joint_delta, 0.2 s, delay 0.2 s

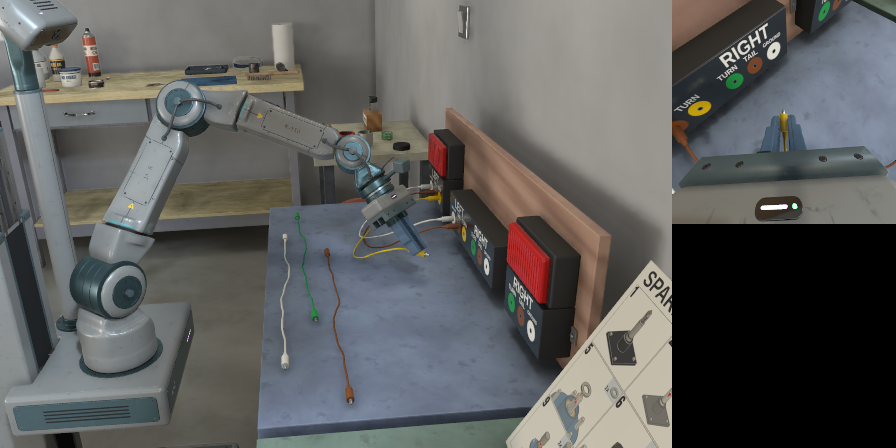R joints -51 32 -59 96 1 34 43, 670 -11 77, 51 -41 -76, -63 -78 0, 11. Torso joints 279. Base. Camera 457 -1149 589, 5 93 -37, 100 -6 -4

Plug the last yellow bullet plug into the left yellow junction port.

R560441618508507431349489 B500500500
